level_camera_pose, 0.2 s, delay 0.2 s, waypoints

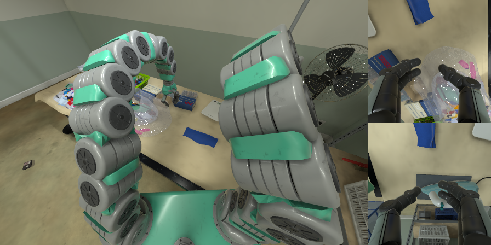R 324 527 401, -1 100 1, 40 0 92, 33, tips 0 -26 146, 12 25 147, -12 25 147. L -86 532 612, 1 100 0, -79 1 -62, 35, tips 0 26 146, 12 -25 147, -12 -25 146. Camera 747, 0 77 64, 100 0 0
R581632350499600501540500592033t500500500i500500500m500500500 L479633403501600500421501438035t500500500i500500500m500500500

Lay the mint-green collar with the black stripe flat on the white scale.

R591628343500600499540501592033 L466632409500600500413500451035m500501500
